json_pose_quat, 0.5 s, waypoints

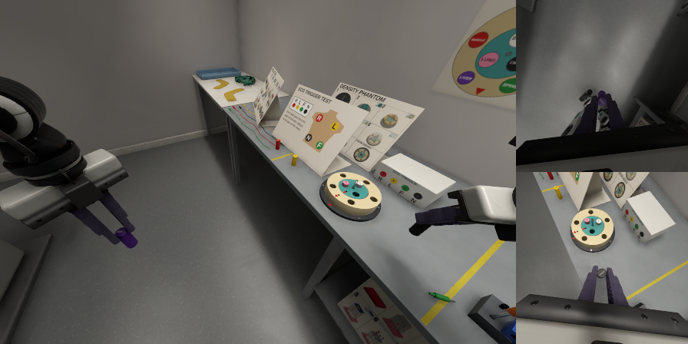R 372 -380 185, 47 -6 -88, -13 -99 0, 20. L 344 291 180, 0 0 -100, 85 -53 0, 20. Base. Head 0 41. Camera 153 1 513, 75 0 -66, 0 -100 0
{"right": {"position": [0.372, -0.380, 0.185], "rotation": [0.015, 0.968, -0.064, 0.242], "gripper": 0.020}, "left": {"position": [0.344, 0.291, 0.180], "rotation": [0.000, -0.874, -0.486, 0.002], "gripper": 0.020}, "base": [0.000, 0.000, 0.000], "head": [0.000, 0.719]}

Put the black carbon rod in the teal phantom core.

{"right": {"position": [0.372, -0.380, 0.184], "rotation": [0.015, 0.969, -0.064, 0.239], "gripper": 0.009}, "left": {"position": [0.344, 0.290, 0.180], "rotation": [0.001, -0.872, -0.489, -0.001], "gripper": 0.008}, "base": [0.145, -0.019, -0.267], "head": [-0.002, 0.721]}
